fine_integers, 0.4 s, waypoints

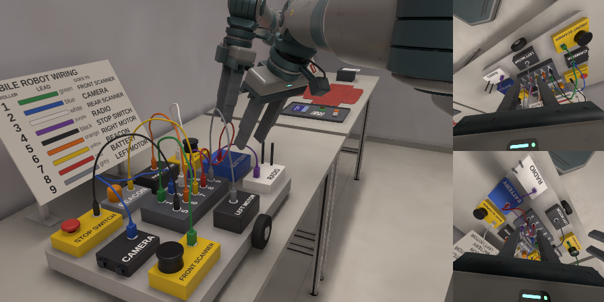R 622 -98 276, 21 7 -98, -33 94 -1, 45. L 561 69 276, 30 -33 -89, 74 68 0, 45. Base. Camera 594 768 542, 2 -92 -39, -100 -2 0
62159,-9845,27578,-4967,28830,467,4520,56083,6948,27578,10890,24747,-2588,4519,0,0,0

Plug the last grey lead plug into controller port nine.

61759,-9930,37719,-5188,30015,195,10573,55651,7275,37789,11411,25814,-1994,10534,-7,1,5
